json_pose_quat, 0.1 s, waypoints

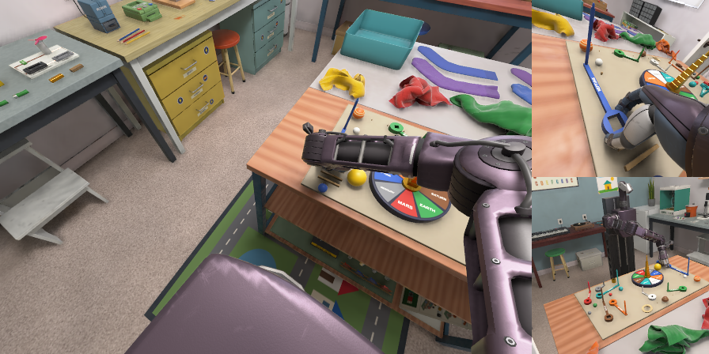R 516 99 23, 22 23 -95, 74 -67 1, 40, tips 13 12 105, 20 65 105, 6 65 105, -9 34 56, -18 33 50. Base. Camera 106 40 520, 43 32 -85, 59 -80 0
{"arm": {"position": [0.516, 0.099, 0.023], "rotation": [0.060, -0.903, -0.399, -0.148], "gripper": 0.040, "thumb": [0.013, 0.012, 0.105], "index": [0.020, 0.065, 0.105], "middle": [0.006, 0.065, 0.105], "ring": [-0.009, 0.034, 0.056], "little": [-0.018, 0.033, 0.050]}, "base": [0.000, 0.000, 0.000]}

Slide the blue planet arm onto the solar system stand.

{"arm": {"position": [0.516, 0.099, 0.022], "rotation": [0.064, -0.902, -0.402, -0.145], "gripper": 0.022, "thumb": [0.018, 0.058, 0.085], "index": [0.018, 0.040, 0.098], "middle": [0.005, 0.041, 0.096], "ring": [-0.009, 0.034, 0.053], "little": [-0.017, 0.033, 0.048]}}
